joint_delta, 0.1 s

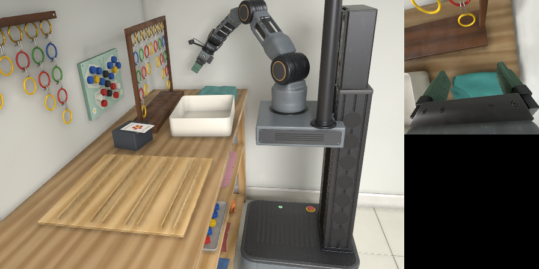R joints 48 43 77 41 44 -77, 534 -405 172, 59 3 -81, 4 -100 0, 94. Torso joints 469. Base. Camera 99 1367 580, 22 -89 -40, -98 -21 -7

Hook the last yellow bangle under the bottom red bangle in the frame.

done
